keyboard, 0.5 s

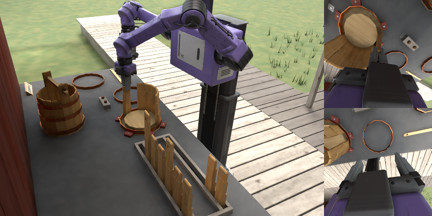R -163 542 1416, 0 100 0, -43 0 90, 94. L -159 622 1197, 0 100 0, -79 0 62, 8. Base. Camera 1595, 1 52 85, 100 -1 0

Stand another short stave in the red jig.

L> f4 x8
